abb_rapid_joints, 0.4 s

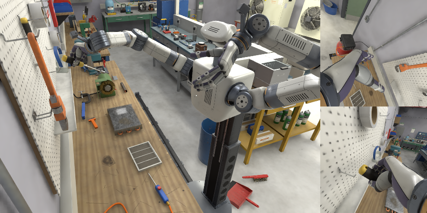R joints 124 29 -106 69 54 -107 122, 688 -342 1509, 53 -26 -80, -7 -96 27, 22, tips 12 26 123, 22 64 126, 3 63 125, -13 62 122, -27 62 109. L joints 21 128 36 118 -65 70 -35, 406 244 1624, 71 -61 -36, -45 -78 43, 96, tips 15 12 123, 21 -106 124, 4 -106 125, -13 -107 122, -28 -104 102. Torso joints 884. Base. Camera 811 735 1891, -41 -73 -55, -87 50 -1
T_ROB_R: MoveAbsJ [124.5,29.2,-106.0,69.4,53.9,-106.9,122.4], vmax, fine, tool0;
T_ROB_R: g_MoveTo 22.3;
T_ROB_R: Set_thumb [12.3,26.4,123.4];
T_ROB_R: Set_index [21.9,63.9,125.6];
T_ROB_R: Set_middle [3.3,63.5,125.0];
T_ROB_R: Set_ring [-12.8,61.6,122.3];
T_ROB_R: Set_little [-27.4,61.7,108.8];
T_ROB_L: MoveAbsJ [20.5,127.8,35.6,117.9,-65.4,70.2,-35.4], vmax, fine, tool0;
T_ROB_L: g_MoveTo 96.0;
T_ROB_L: Set_thumb [15.0,12.0,123.1];
T_ROB_L: Set_index [21.1,-105.7,124.2];
T_ROB_L: Set_middle [4.0,-106.2,125.3];
T_ROB_L: Set_ring [-12.6,-106.9,121.5];
T_ROB_L: Set_little [-28.2,-104.4,102.2];
Set_torso [883.8];
Set_base [0.0,0.0,0.0];

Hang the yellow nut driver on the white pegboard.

T_ROB_R: MoveAbsJ [123.7,28.0,-106.3,66.9,53.4,-105.4,121.7], vmax, fine, tool0;
T_ROB_R: g_MoveTo 7.2;
T_ROB_R: Set_thumb [17.3,67.6,104.4];
T_ROB_R: Set_index [19.6,38.2,114.5];
T_ROB_R: Set_middle [4.7,51.6,120.0];
T_ROB_R: Set_ring [-12.2,53.9,119.4];
T_ROB_R: Set_little [-27.0,59.4,108.3];
T_ROB_L: MoveAbsJ [20.5,127.8,35.6,117.9,-65.4,70.3,-35.5], vmax, fine, tool0;
T_ROB_L: Set_index [21.1,-105.6,124.2];
Set_base [0.1,0.1,0.0];
